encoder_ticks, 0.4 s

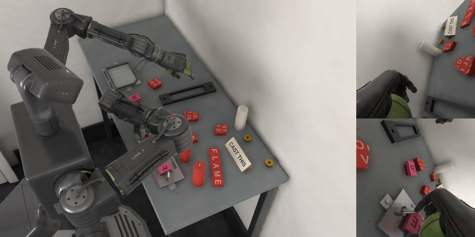R joints 96 -13 -100 107 68 -114 107, 328 69 32, 0 -42 -91, 100 2 -1, 24, tips 17 20 124, 16 73 125, 6 45 63, -10 43 56, -22 42 51. L joints 116 66 -122 112 64 -22 10, 552 244 107, 51 2 -86, -59 74 -33, 33, tips 16 -13 124, 15 -80 125, 6 -43 74, -10 -40 66, -22 -39 60. Torso joints 294. Base. Camera 78 -719 1116, 27 59 -76, 91 -42 0
3137,1899,910,3260,2823,752,3260,24,17,20,124,16,73,125,6,45,63,-10,43,56,-22,42,51,3362,2799,660,3320,2778,1800,2163,33,16,-13,124,15,-80,125,6,-43,74,-10,-40,66,-22,-39,60,294,0,0,2048

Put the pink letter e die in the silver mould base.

3128,1901,906,3261,2817,752,3260,9,17,44,118,18,50,119,6,45,63,-11,43,55,-22,42,51,3361,2798,661,3319,2777,1800,2165,34,16,-13,124,15,-81,125,6,-43,74,-10,-40,66,-21,-39,60,294,0,0,2048
